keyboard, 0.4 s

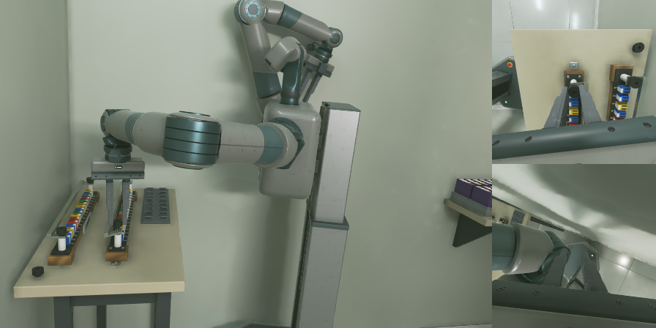R 238 129 1643, -32 94 8, 86 26 43, 30. L -305 439 995, 0 100 0, -94 0 -34, 23. Base. Camera 545, 2 25 97, 100 -9 0

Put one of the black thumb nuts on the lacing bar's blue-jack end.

L> f8 e30 x23
